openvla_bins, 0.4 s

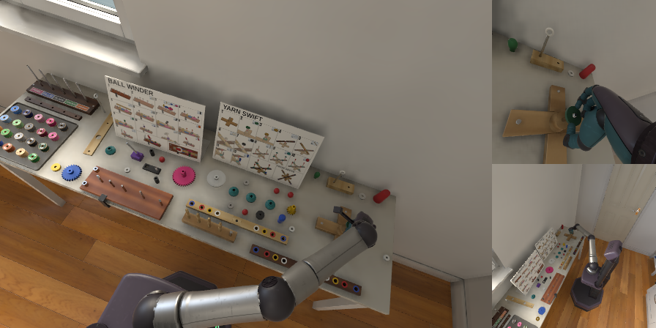R 413 247 1034, -10 50 86, 72 -56 41, 19, tips 17 22 106, 17 69 108, 6 44 71, -10 41 63, -21 39 57. Base. Camera 1058, 10 -50 -86

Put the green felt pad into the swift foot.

125 139 147 128 128 128 50 128 128 128 128 128 128 128 128 128 128 128 128 128 128 128 128 128 128
